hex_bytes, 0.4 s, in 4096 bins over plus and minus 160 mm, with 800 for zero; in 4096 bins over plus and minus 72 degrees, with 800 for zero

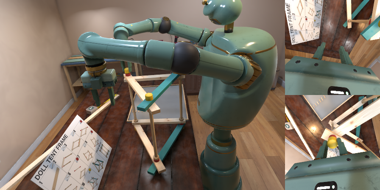R -135 379 1023, 0 100 0, 89 0 -46, 31. L -180 341 602, 0 100 0, 100 0 -9, 46. Base. Camera 825, -6 48 88, 99 12 0

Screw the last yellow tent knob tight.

801803804802804C89FF0800800800800800800946800800800
